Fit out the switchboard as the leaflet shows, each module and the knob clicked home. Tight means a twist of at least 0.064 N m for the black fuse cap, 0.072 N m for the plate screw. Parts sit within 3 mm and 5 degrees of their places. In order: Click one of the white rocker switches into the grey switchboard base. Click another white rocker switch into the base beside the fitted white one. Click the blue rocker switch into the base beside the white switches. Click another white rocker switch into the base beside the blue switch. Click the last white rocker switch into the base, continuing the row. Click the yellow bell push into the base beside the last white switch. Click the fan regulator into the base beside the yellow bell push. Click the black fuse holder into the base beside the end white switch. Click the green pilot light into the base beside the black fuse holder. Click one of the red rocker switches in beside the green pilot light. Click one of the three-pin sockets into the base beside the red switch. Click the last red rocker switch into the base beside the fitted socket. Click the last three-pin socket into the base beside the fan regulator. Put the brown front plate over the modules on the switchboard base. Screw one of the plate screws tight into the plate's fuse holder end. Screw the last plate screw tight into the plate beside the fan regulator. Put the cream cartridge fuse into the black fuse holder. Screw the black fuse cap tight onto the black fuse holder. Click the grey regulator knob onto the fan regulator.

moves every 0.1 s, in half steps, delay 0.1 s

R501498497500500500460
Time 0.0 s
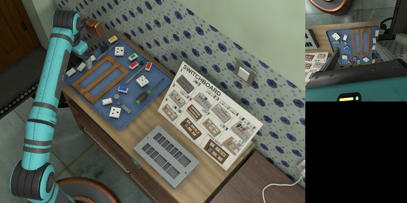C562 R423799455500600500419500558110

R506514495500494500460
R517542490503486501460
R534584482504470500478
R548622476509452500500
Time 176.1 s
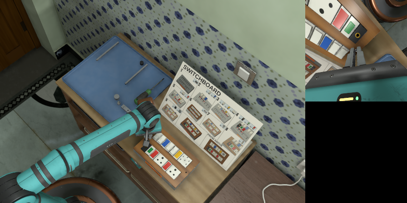C562 R494864396500600500400500494008

R499498498500658500500
R499498498499658498500
R499498498499658498500
R499498498499656498500
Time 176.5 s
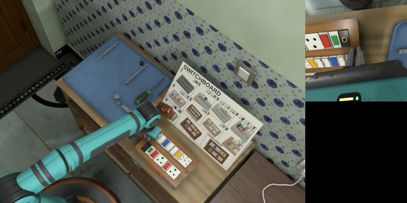C562 R494864396500600501427499568008

R499498498500656500500
R499498498498656501500
R499498498498658501500
R499498498498658501500
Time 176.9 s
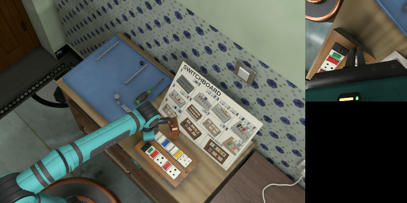C562 R494864396500600501489499599008

R499498498500658500500
R499498498500658500500
R499498498500656500500
R499498498498656501500
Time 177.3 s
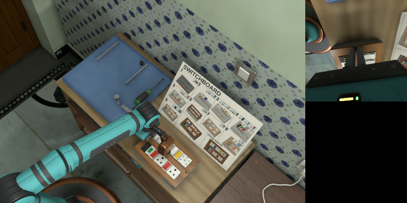C562 R494864396500600501565499576008

R499498498498656501500
R499498498498658501500
R499498498500658500500
R499498498500654500500
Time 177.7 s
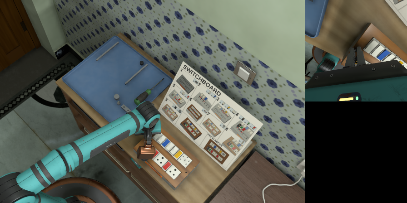C562 R494864396500600500600500496008

R499498498500620500500
R499498498500576500500
hold
hold
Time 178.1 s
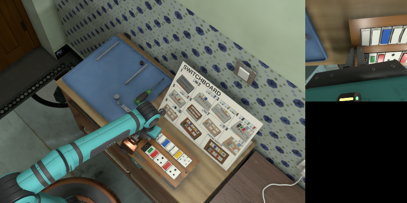C562 R494864396500600500580500440008

hold
hold
R499498498500456500510
R499498498500410500505
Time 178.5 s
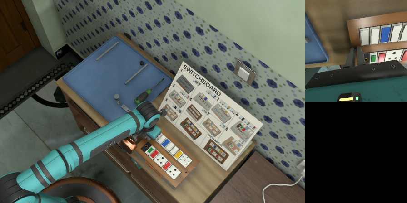C562 R494864396500600500578500437008

R499498498500370500500
R498498501500352500500
R498498501500346500500
R497498499500344500500
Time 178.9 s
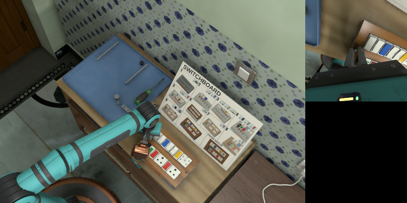C562 R494864396500600500600500494013

R497498499500342500500
R499498498500342500500
R499498498500342500500
R499498498500344500500
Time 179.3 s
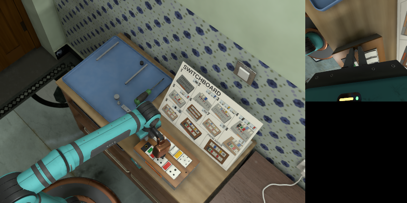C562 R494864396500600500573500568013

R497496499502344499500
R497498499502344499500
R497498499502342499500
R499498498502342499500
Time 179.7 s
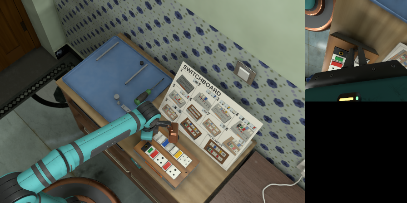C562 R494864396500600500501500600013

R499498498500342500500
R499498498500342500500
R499498498500344500500
R497498499502344499500
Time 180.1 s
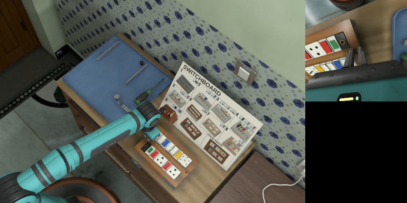C562 R494864396500600500428500569013

R497498499502344499500
R497496499502342499500
R499498498500342500500
R500498500500342500500
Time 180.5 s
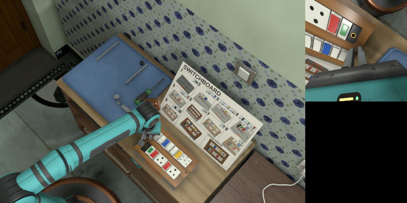C562 R494864396500600500400500506013

R500498500500342500500
R500498500500344500500
R499498498500344500500
R499498498500344500500
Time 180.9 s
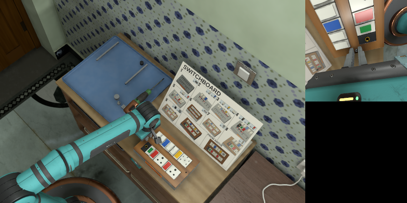C562 R494864396500600500435501424013

R499498498498370501500
R497498499498414501487
R497498499500486500500
R497498499500556500500
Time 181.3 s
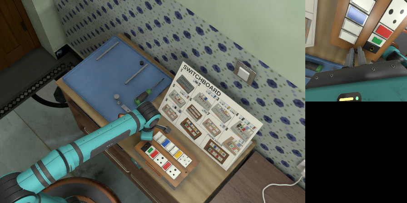C562 R494864396500600500493500400008

R497498499500610500500
R497498499500640500500
R497498499500652500500
R497496499500656500500
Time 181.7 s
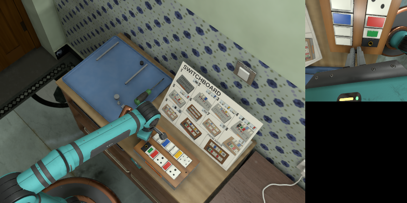C562 R494864396500600500454500411008

R497496499500656500500
R498496501502656499500
R498494501502658499500
R498494501502658499500
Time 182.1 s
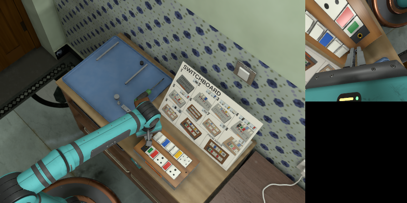C562 R494864396500600500402500481008

R500494500502658499500
R500494500500656500500
R500494500499656498500
R500494500499656498500
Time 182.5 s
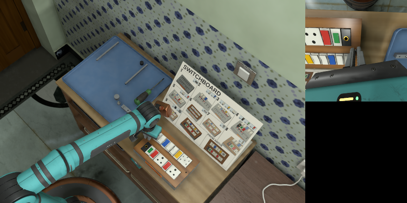C562 R494864396499600500419499559008

R500494500499658498500
R500494500499658498500
R500494500499658498500
R499494498499658498500
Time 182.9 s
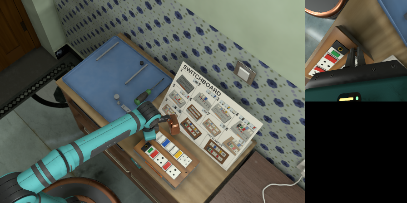C562 R494864396499600500477500597008

R499494498499658498500
R499494498500658500500
R499494498500658500500
R499494498500658500500
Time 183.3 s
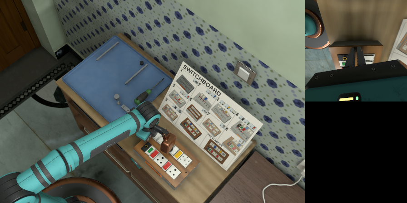C562 R494864396500600500555500584008

R499494498500658500500
R497494499500658500500
R497496499500656500500
R498496501501656502500
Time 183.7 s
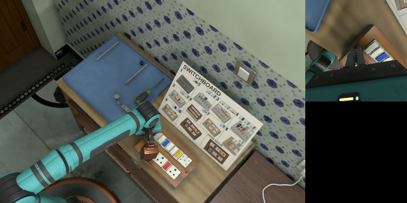C562 R494864396501600500600499508007

R498496501501644502500
R499496498501604502500
R499496498500560500500
R499496498500526500500
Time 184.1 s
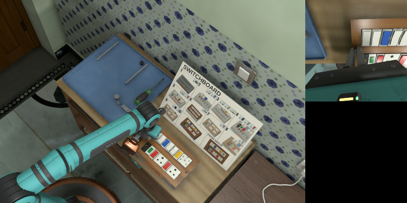C562 R494864396500600500582500442007

hold
hold
hold
hold
R499496498500500500510
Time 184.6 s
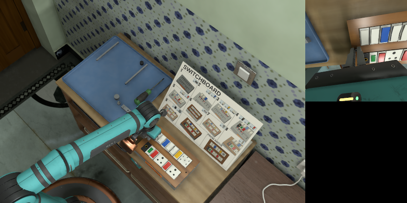C562 R494864396500600500578500437007

R499496498500500500505
hold
hold
R496492502500498500500
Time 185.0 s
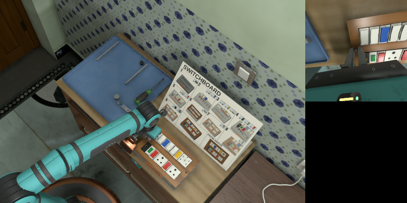C562 R494864396500600500578500437012

R494472505500494500500
R484454518500478500500
R468452541500444500500
R452464564500406500528
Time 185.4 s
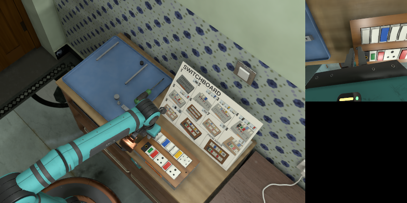C562 R493860397500600500581500441012

R445478576500378500500
R444490579500364500500
R447494575502358499500
R449496570502358499500
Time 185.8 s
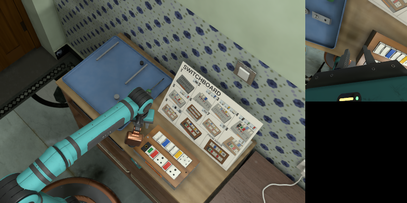C562 R486857408500600499600500496040

R450496567502358499500
R450498567500358500500
R450498567500358500500
R450500569501356502500
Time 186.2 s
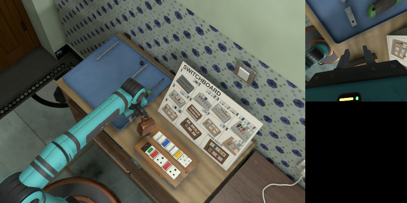C562 R478856419501600500577500564040

R450502569501356502500
R449506572501358502500
R446516574502360499500
R449530570502370499500
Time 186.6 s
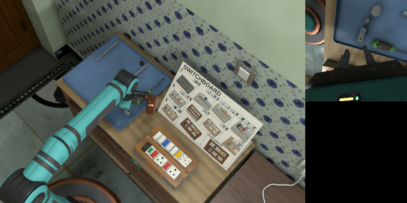C562 R471857430500600499513501599040

R460544552502398499500
R475548531501430502500
R489536514501462502500
R495520504
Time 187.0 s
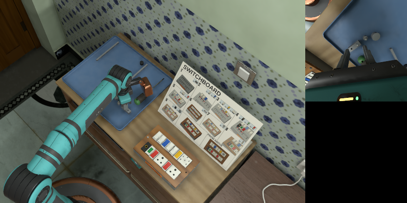C562 R466863438500600500461500592040

hold
hold
hold
R501512497500500500476
R501524497
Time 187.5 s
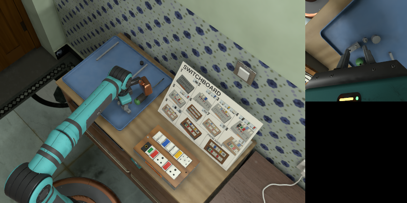C562 R465865438500600500456500590040

R501534497
R499534498
R499522498
R499512498
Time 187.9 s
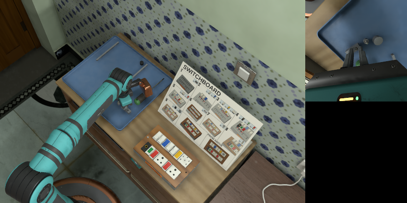C562 R465869438500600500456500590016

hold
hold
hold
R499498498502500499484
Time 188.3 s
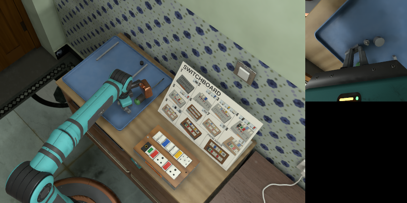C562 R465871438500600500456500590016

hold
hold
hold
R499492498
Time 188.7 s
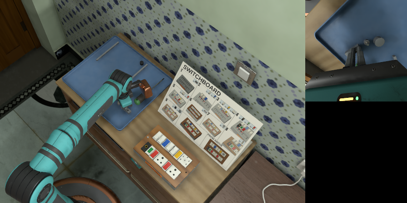C562 R465871438500600500456500590007

R499468498500498500500
R504438494500492500500
R522406472500468500500
R545390446500442500500
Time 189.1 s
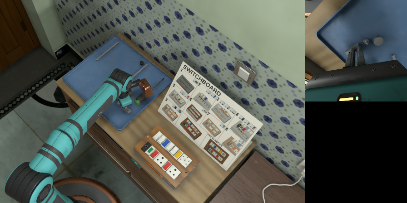C562 R466868438500600500456500590007

R573406411500414500500
R594434388500396500500
R603466375499386498500
R605486374499382498500
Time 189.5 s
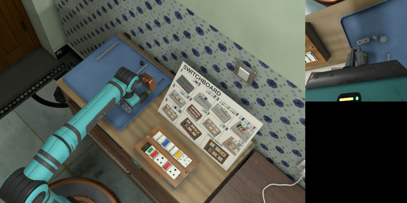C562 R474854428500600501427499569007

R603494375499380498500
R600498379499380498500
R599500380499380498500
R598500382499378498500
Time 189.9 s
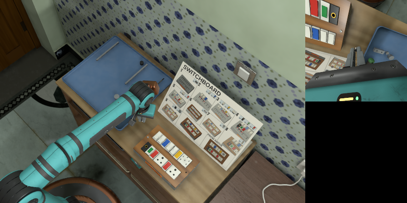C562 R489852410500600501401499514007

R598500382498378496500
R598500382498378496500
R599500381497380497500
R602500378497380499500
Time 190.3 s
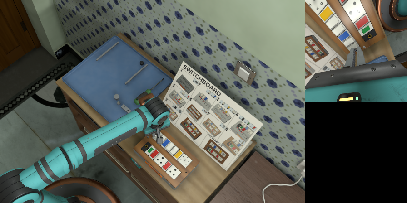C562 R504852392500600501411501454007

R606500372497380499500
R609500368497382499500
R607502369497394499500
R600508379497408497500
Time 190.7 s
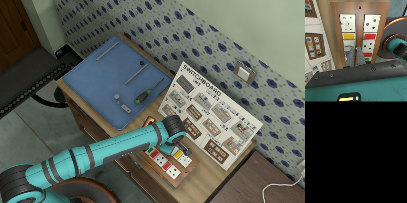C562 R519852374500600501455501411007

R580520406497432499500
R556528435499454498500
R529526462499474498500
hold
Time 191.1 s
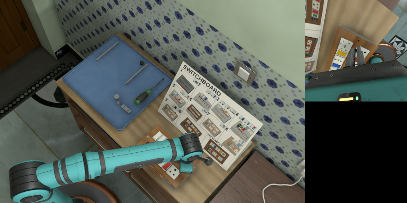C562 R532855358500600501495501400007

hold
hold
hold
hold
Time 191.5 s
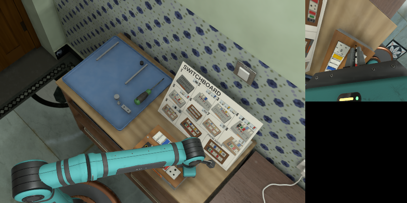C562 R534857356501600500500500400007

R500514500
R500526500
R500532500
R498528501
R497516499
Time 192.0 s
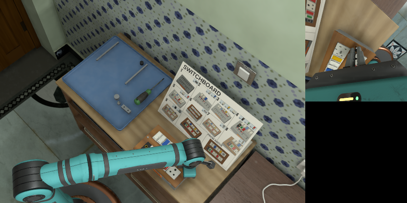C562 R534860356501600500500500400007

hold
hold
hold
hold
R498502501
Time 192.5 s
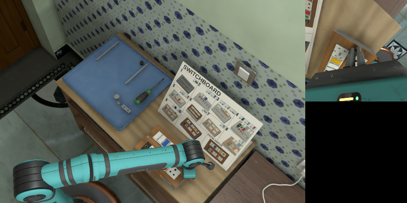C562 R534862356501600500500500400007

R498506501500508500500
R497508499500546500500
R497504499500592500500
R497502499500630500500
